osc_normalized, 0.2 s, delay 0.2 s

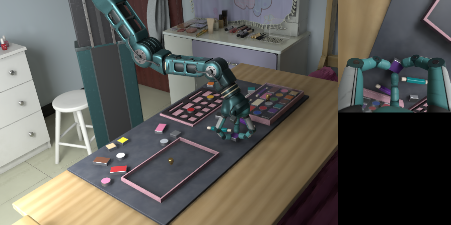R 462 359 24, 0 0 -100, -83 -56 0, 30, tips 0 -19 133, 22 13 137, -22 13 137. Base. Camera 1492 -46 730, -87 16 -47, 23 97 -10

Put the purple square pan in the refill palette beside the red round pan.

[0.000, 0.001, 0.024, 0.000, 0.000, 0.000, 0.80, 0.000, 0.000, 0.000, 0.000, 0.000, 0.000, 0.000, 0.000, 0.000, 0.000, 0.000, 0.000]
